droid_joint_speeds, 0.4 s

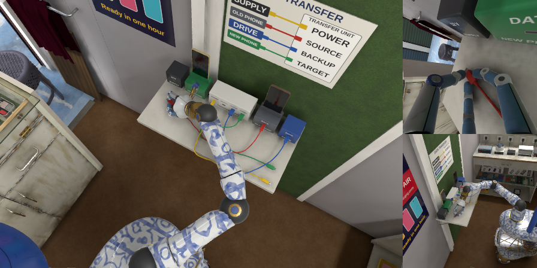R joints 37 79 103 86 119 -56 -25, 625 240 16, 24 74 -63, -18 -60 -78, 17, tips 0 -17 147, 16 5 146, -15 5 146. Torso joints 340. Base. Camera 127 -157 1089, 37 19 -91, 48 -88 1

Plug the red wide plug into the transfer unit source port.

[0.00, 0.00, 0.00, 0.01, 0.00, 0.01, 0.01, 1.00, 0.000, 0.022, -0.012, -0.031, -0.017, -0.017, 0.030, -0.017, -0.017, 0.000, 0.000, 0.000, 0.000]
